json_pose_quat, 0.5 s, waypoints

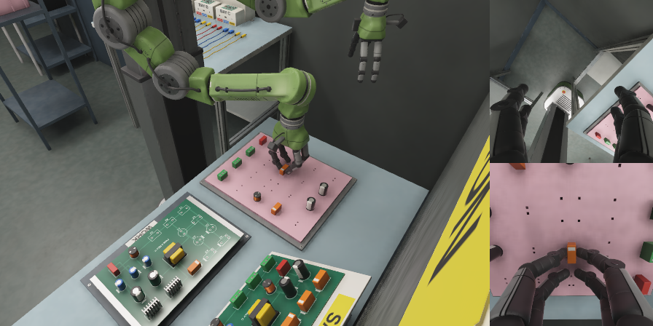R 463 -31 18, 0 0 -100, -100 -7 0, 10, tips 19 -12 148, 18 14 148, -18 12 147, -18 -11 147. L 472 295 191, 0 0 -100, 64 -77 0, 126, tips 18 74 147, 18 -74 147, -18 -74 147, -18 74 147. Base. Camera 829 -576 682, -49 50 -71, 73 68 -3
{"right": {"position": [0.463, -0.031, 0.018], "rotation": [0.000, -0.730, 0.683, 0.000], "gripper": 0.010, "thumb": [0.019, -0.012, 0.148], "index": [0.018, 0.014, 0.148], "middle": [-0.018, 0.012, 0.147], "ring": [-0.018, -0.011, 0.147]}, "left": {"position": [0.472, 0.295, 0.191], "rotation": [0.001, 0.940, 0.342, 0.000], "gripper": 0.126, "thumb": [0.018, 0.074, 0.147], "index": [0.018, -0.074, 0.147], "middle": [-0.018, -0.074, 0.147], "ring": [-0.018, 0.074, 0.147]}, "base": [0.000, 0.000, 0.000]}

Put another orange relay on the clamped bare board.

{"right": {"position": [0.463, -0.031, 0.017], "gripper": 0.000, "thumb": [0.018, 0.002, 0.141], "index": [0.018, -0.007, 0.138], "middle": [-0.018, -0.009, 0.138], "ring": [-0.018, 0.011, 0.137]}, "left": {"position": [0.473, 0.295, 0.191]}}
